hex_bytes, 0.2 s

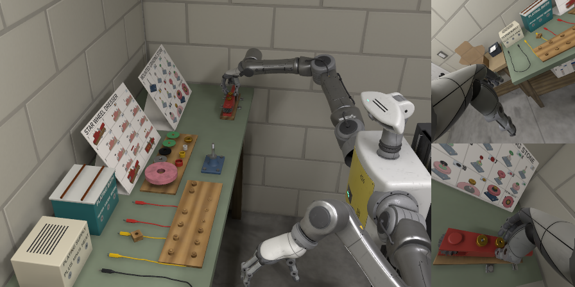R 70 992 2045, 0 100 6, -83 -4 56, 29, tips 15 27 134, 26 73 135, 7 71 135, -11 45 66. L 135 881 782, 0 100 0, 100 0 2, 104, tips 9 10 133, 25 -112 135, 7 -113 135, -11 -113 131. Base. Camera 1083, 0 53 85, 100 0 0

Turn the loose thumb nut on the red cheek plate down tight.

8107F080F86385D800BB18008008008008008008008008008017F1836800800800800800800000800800800800800800800800800800800800800800800
